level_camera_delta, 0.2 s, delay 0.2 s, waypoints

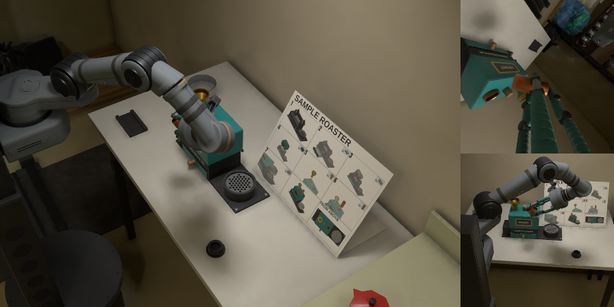R -142 1106 1225, -36 53 76, -92 -6 -40, 42. Base. Camera 1368, 0 71 71, 100 0 0

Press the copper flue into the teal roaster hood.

R511474538514523522491 B500500500
